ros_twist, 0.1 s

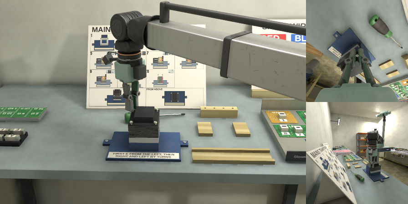R 683 -578 103, 0 0 -100, -60 -80 0, 8. Base. Camera 566 285 505, 6 -91 -41, -100 -6 -2

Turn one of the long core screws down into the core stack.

twist: {linear: {x: -0.022, y: -0.007, z: 0.000}, angular: {x: 0.00, y: 0.00, z: -2.27}}
gripper: {position: 0.000}
cmd_vel: {linear: {x: 0.000, y: 0.000}, angular: {z: 0.00}}
